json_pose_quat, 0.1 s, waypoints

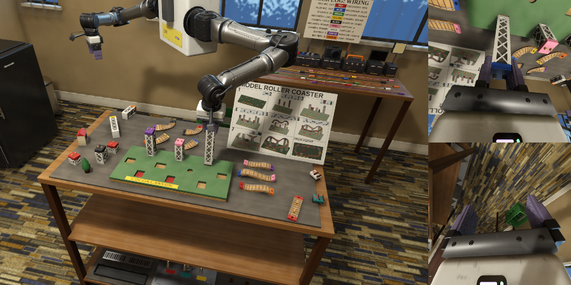R 385 -340 207, 0 0 -100, 0 -100 0, 94. L 230 581 201, -15 -14 -98, 71 -71 -1, 30. Base. Camera 754 1316 782, -48 -65 -58, -83 56 6
{"right": {"position": [0.385, -0.340, 0.207], "rotation": [0.000, 1.000, 0.000, 0.000], "gripper": 0.094}, "left": {"position": [0.230, 0.581, 0.201], "rotation": [0.037, 0.919, 0.382, -0.096], "gripper": 0.030}, "base": [0.000, 0.000, 0.000]}

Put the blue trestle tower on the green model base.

{"left": {"position": [0.231, 0.581, 0.200], "gripper": 0.000}}
